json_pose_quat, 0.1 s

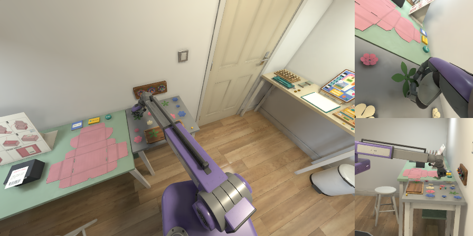R 738 390 39, 1 -1 -100, 13 99 -1, 0, tips 18 34 104, 19 59 103, 6 35 85, -9 31 77, -18 32 69. Base. Camera 33 161 816, 63 -10 -77, -15 -99 0
{"arm": {"position": [0.738, 0.390, 0.039], "rotation": [0.005, 0.063, 0.998, -0.007], "gripper": 0.000, "thumb": [0.018, 0.034, 0.104], "index": [0.019, 0.059, 0.103], "middle": [0.006, 0.035, 0.085], "ring": [-0.009, 0.031, 0.077], "little": [-0.018, 0.032, 0.069]}, "base": [0.000, 0.000, 0.000]}

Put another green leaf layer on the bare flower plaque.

{"arm": {"position": [0.708, 0.350, 0.060], "rotation": [0.017, 0.066, 0.998, -0.017], "thumb": [0.018, 0.035, 0.103], "middle": [0.006, 0.035, 0.084], "ring": [-0.009, 0.031, 0.075], "little": [-0.017, 0.032, 0.070]}}
